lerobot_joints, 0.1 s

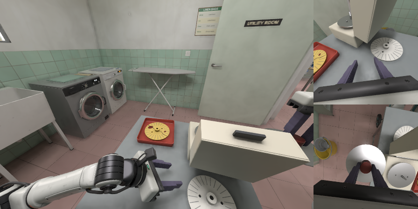R joints 108 65 -88 83 -84 109 -151, 465 -436 202, 0 0 -100, 15 99 0, 43. L joints 40 37 -61 133 -139 65 20, 390 -30 46, 37 -65 -66, -86 -50 0, 64. Torso joints 269. Base. Camera 160 9 484, 87 9 -49, 10 -99 0
{"right_j1.pos": 107.8, "right_j2.pos": 64.8, "right_j3.pos": -87.5, "right_j4.pos": 83.4, "right_j5.pos": -84.2, "right_j6.pos": 109.4, "right_j7.pos": -151.4, "right_grip.pos": 34, "left_j1.pos": 40.2, "left_j2.pos": 37.0, "left_j3.pos": -60.6, "left_j4.pos": 132.7, "left_j5.pos": -138.5, "left_j6.pos": 64.7, "left_j7.pos": 20.3, "left_grip.pos": 50, "t1.pos": 268.7, "forward.pos": 0.0, "left.pos": 0.0, "turn_left.pos": 0.0}

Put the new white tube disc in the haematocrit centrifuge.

{"right_j1.pos": 107.9, "right_j2.pos": 64.8, "right_j3.pos": -87.5, "right_j4.pos": 83.4, "right_j5.pos": -84.2, "right_j6.pos": 109.4, "right_j7.pos": -151.4, "right_grip.pos": 26, "left_j1.pos": 39.6, "left_j2.pos": 32.2, "left_j3.pos": -64.2, "left_j4.pos": 134.2, "left_j5.pos": -140.7, "left_j6.pos": 66.6, "left_j7.pos": 19.5, "left_grip.pos": 50, "t1.pos": 268.8, "forward.pos": 0.1, "left.pos": 0.0, "turn_left.pos": 0.0}
